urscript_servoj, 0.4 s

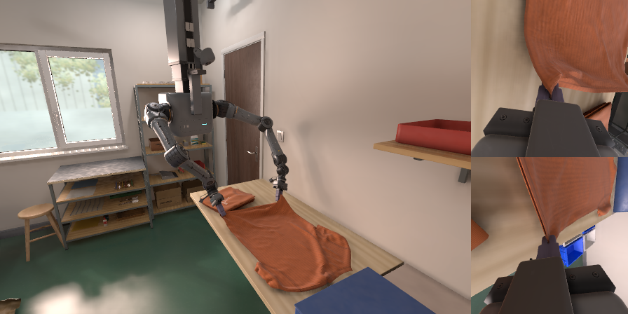R joints 57 7 -131 89 -24 -73 74, 371 -19 871, 67 1 -74, 73 -17 66, 3. L joints 62 53 -122 66 -9 24 106, 470 384 870, 23 -47 -85, -23 -88 42, 7. Torso joints 632. Base. Camera 1376 -764 1587, -73 62 -27, 65 76 -2
servoj([1.0033, 0.1175, -2.2803, 1.5608, -0.4244, -1.2672, 1.2894]) # right
rq_move(248) # right
servoj([1.0791, 0.9246, -2.1313, 1.1583, -0.1542, 0.4165, 1.8541]) # left
rq_move(236) # left
set_torso([0.632])
set_base([0.000, 0.000, 0.0000])

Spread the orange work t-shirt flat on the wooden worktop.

servoj([0.9371, 0.1509, -2.1634, 1.5021, -0.5044, -1.1524, 1.2521]) # right
rq_move(255) # right
servoj([0.9804, 0.8935, -2.0855, 1.0504, -0.0767, 0.5163, 1.8685]) # left
rq_move(255) # left
